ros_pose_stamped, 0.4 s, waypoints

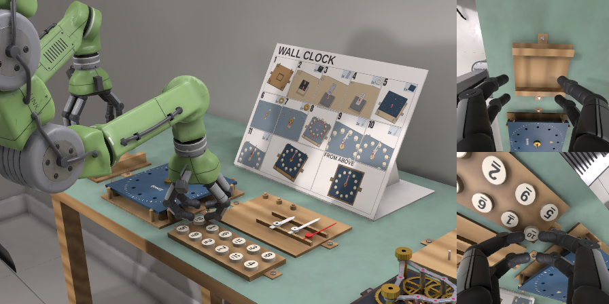R 409 -108 14, 15 12 -98, -61 79 0, 18, tips 18 -19 130, 18 15 130, -18 12 128, -18 -12 128. L 426 305 94, 0 0 -100, 100 0 0, 80, tips 18 48 147, 18 -48 147, -18 -48 146, -18 48 146. Base. Camera -297 -1075 588, 59 73 -35, 76 -64 -6
right_pose: {position: {x: 0.4087, y: -0.1078, z: 0.0140}, orientation: {x: -0.322, y: 0.942, z: 0.031, w: 0.092}}
right_gripper: {position: 0.0180}
right_thumb: {thumb_x: 0.0182, thumb_y: -0.0185, thumb_z: 0.1301}
right_index: {index_x: 0.0184, index_y: 0.0154, index_z: 0.1298}
right_middle: {middle_x: -0.0184, middle_y: 0.0116, middle_z: 0.1282}
right_ring: {ring_x: -0.0184, ring_y: -0.0119, ring_z: 0.1285}
left_pose: {position: {x: 0.4258, y: 0.3051, z: 0.0936}, orientation: {x: -0.706, y: -0.708, z: 0.000, w: 0.001}}
left_gripper: {position: 0.0797}
left_thumb: {thumb_x: 0.0184, thumb_y: 0.0477, thumb_z: 0.1465}
left_index: {index_x: 0.0184, index_y: -0.0480, index_z: 0.1467}
left_middle: {middle_x: -0.0184, middle_y: -0.0479, middle_z: 0.1464}
left_ring: {ring_x: -0.0184, ring_y: 0.0478, ring_z: 0.1465}
base: {forward: 0.0000, left: 0.0000, turn_left: 0.000}

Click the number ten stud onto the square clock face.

right_pose: {position: {x: 0.4235, y: -0.0714, z: 0.0604}, orientation: {x: -0.322, y: 0.942, z: 0.031, w: 0.092}}
right_gripper: {position: 0.0024}
right_thumb: {thumb_x: 0.0182, thumb_y: -0.0104, thumb_z: 0.1274}
right_index: {index_x: 0.0184, index_y: 0.0057, index_z: 0.1266}
right_middle: {middle_x: -0.0184, middle_y: 0.0050, middle_z: 0.1264}
right_ring: {ring_x: -0.0184, ring_y: -0.0058, ring_z: 0.1265}
left_pose: {position: {x: 0.4257, y: 0.3051, z: 0.0937}, orientation: {x: -0.706, y: -0.708, z: 0.000, w: 0.001}}
left_gripper: {position: 0.0801}
left_thumb: {thumb_x: 0.0184, thumb_y: 0.0478, thumb_z: 0.1465}
left_index: {index_x: 0.0184, index_y: -0.0483, index_z: 0.1467}
left_middle: {middle_x: -0.0184, middle_y: -0.0475, middle_z: 0.1464}
left_ring: {ring_x: -0.0184, ring_y: 0.0479, ring_z: 0.1464}
base: {forward: 0.0001, left: -0.0001, turn_left: 0.000}
